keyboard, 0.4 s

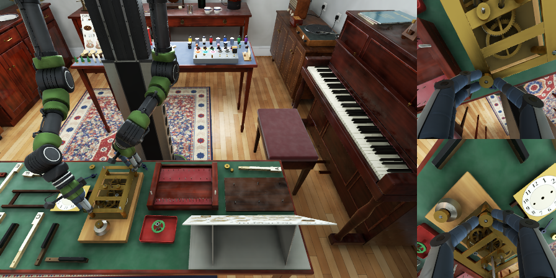R -460 748 397, -1 100 1, -81 -2 59, 22, tips 0 -22 146, 12 17 146, -12 17 147. L -336 748 586, 1 100 0, -88 1 48, 21, tips 0 21 145, 12 -16 146, -12 -16 146. Base. Camera 1655, -1 71 71, 100 1 0

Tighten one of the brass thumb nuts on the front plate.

R> f1 w1 q46 z3 index 0 2 0 middle 0 3 0 L> d1 s1 q46 thumb 0 -2 0 index 0 -3 0 middle 0 -4 0
